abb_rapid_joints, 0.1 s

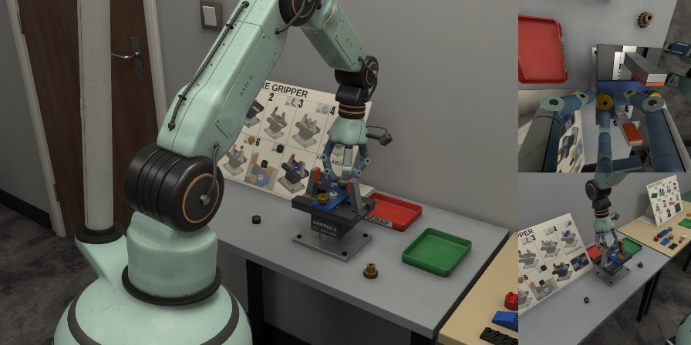R joints -18 34 92 -3 56 -152, 465 152 928, -15 -5 -99, -98 16 14, 32, tips 0 -24 146, 21 12 146, -21 12 147. Torso joints 280. Base. Camera -366 -781 1562, 48 75 -44, 83 -55 -3
MoveAbsJ [-17.6,33.7,92.2,-2.7,56.1,-151.8], vmax, fine, tool0;
g_MoveTo 32.4;
Set_thumb [0.0,-24.4,146.2];
Set_index [20.6,11.9,146.1];
Set_middle [-21.1,12.2,146.6];
Set_torso [280.3];
Set_base [0.0,0.0,0.0];

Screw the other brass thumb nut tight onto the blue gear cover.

MoveAbsJ [-17.6,33.8,92.3,-2.7,55.8,-168.5], vmax, fine, tool0;
g_MoveTo 32.5;
Set_index [20.8,12.1,146.1];
Set_middle [-21.2,12.2,146.6];
Set_base [0.0,-0.1,0.0];
